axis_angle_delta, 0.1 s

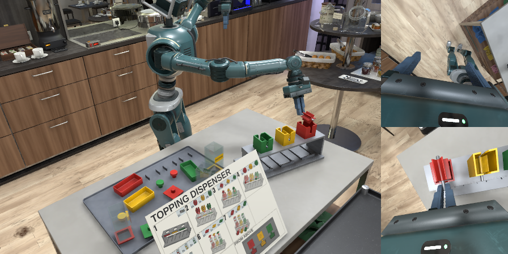R 674 -379 204, 23 -33 -92, -82 -57 0, 6. L 300 291 430, 0 0 -100, 0 -100 0, 110. Base. Camera 457 -1595 831, -19 84 -50, 98 18 -6

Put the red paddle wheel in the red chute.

right position: -0.1 0.0 -0.8; rotation: 0.68 -0.60 -0.43 1.2; gripper: 0.0
left position: 0.0 0.0 0.0
base: 0.0 0.0 0.0
